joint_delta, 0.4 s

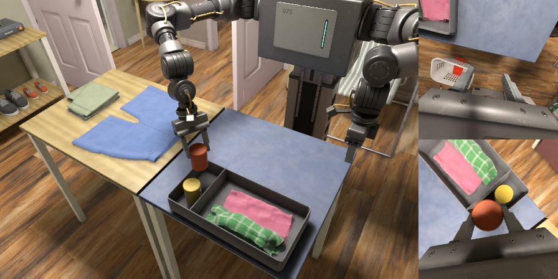R joints 97 27 -107 88 -53 6 93, 626 -131 173, 20 34 -92, 87 -49 1, 59. L joints 116 45 -119 129 -71 8 80, 421 302 211, 0 0 -100, -100 1 0, 63. Torso joints 768. Camera 1206 373 913, -59 -46 -67, -56 82 -7

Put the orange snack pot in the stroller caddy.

R424484493486542444481497 L501501500502500499501500
